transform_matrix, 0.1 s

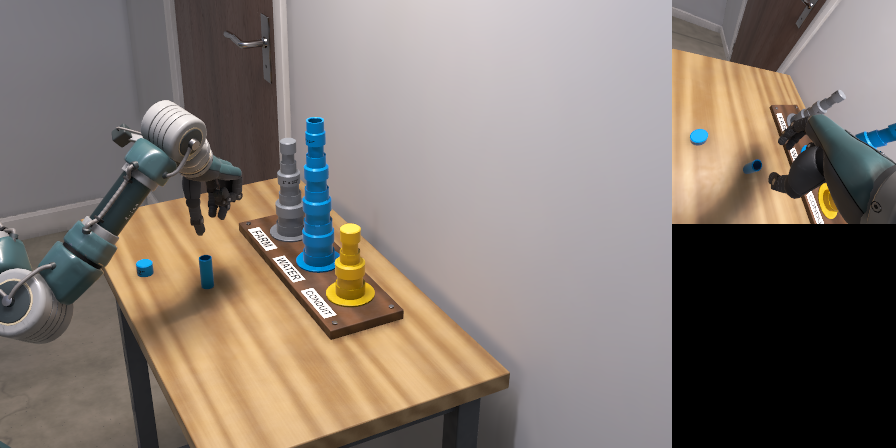R 323 -499 129, 0 0 -100, 96 27 0, 44, tips 15 17 124, 23 76 125, 6 76 125, -10 40 66, -21 39 60. Base. Camera -598 -1414 796, 72 51 -47, 58 -82 -1
matrix: -0.268 0.964 -0.001 0.323 0.964 0.268 -0.003 -0.499 -0.003 -0.002 -1.000 0.129; gripper: 0.044; thumb: 0.015 0.017 0.124; index: 0.023 0.076 0.125; middle: 0.006 0.076 0.125; ring: -0.010 0.040 0.066; little: -0.021 0.039 0.060
base: 0.000 0.000 0.000

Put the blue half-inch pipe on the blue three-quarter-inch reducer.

matrix: -0.268 0.963 -0.001 0.316 0.963 0.268 -0.002 -0.491 -0.002 -0.002 -1.000 0.094; middle: 0.006 0.075 0.125; little: -0.022 0.039 0.059
base: 0.000 0.000 0.001
